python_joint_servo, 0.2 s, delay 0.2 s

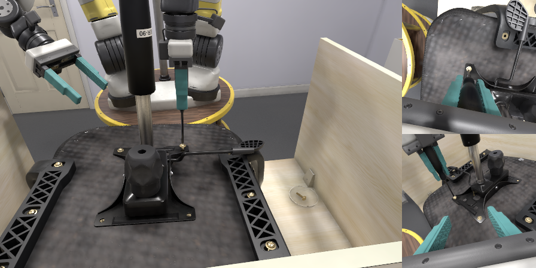R joints -15 -11 -45 137 51 55 -121, 434 -173 369, 47 68 -57, 82 -57 0, 74. L joints -24 9 -5 110 -8 61 108, 496 46 352, 6 -4 -100, 100 -8 6, 27. Camera 1071 21 645, -82 10 -56, 13 99 -2
right.servo_j([-0.253, -0.186, -0.788, 2.388, 0.895, 0.963, -2.109])
right.gripper.move(0.074)
left.servo_j([-0.417, 0.152, -0.088, 1.917, -0.136, 1.058, 1.882])
left.gripper.move(0.027)

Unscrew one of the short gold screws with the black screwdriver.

left.servo_j([-0.342, 0.154, -0.004, 1.912, -0.151, 1.059, 1.051])
left.gripper.move(0.000)
